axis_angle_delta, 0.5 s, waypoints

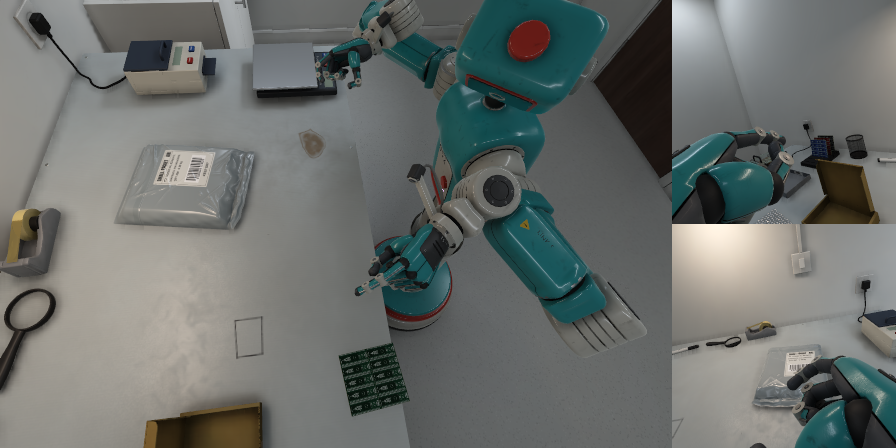R 330 -67 284, 34 80 -49, 90 -43 -8, 28, tips 10 4 73, 10 56 73, 4 29 49, -6 27 44, -14 26 40. L 330 293 316, 78 4 -62, -33 -82 -47, 0, tips 22 -51 62, 19 -72 80, 4 -26 42, -7 -25 39, -15 -25 36. Camera 399 421 687, -9 -47 -88, -99 11 4

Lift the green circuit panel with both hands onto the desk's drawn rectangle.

right position: 0.1 5.1 -3.9; rotation: -0.58 -0.45 0.68 22.1; gripper: 1.4; thumb: 0.0 0.7 -0.1; index: 0.1 -1.0 0.0; middle: -0.1 0.0 0.0; ring: 0.0 0.0 -0.1; little: 0.0 0.0 -0.1
left position: 2.1 2.4 -5.7; rotation: 0.50 0.50 -0.71 12.8; thumb: 0.0 0.0 0.0; index: 0.0 0.0 0.0; middle: 0.0 0.0 0.0; ring: 0.0 0.0 0.0; little: 0.0 0.0 0.0
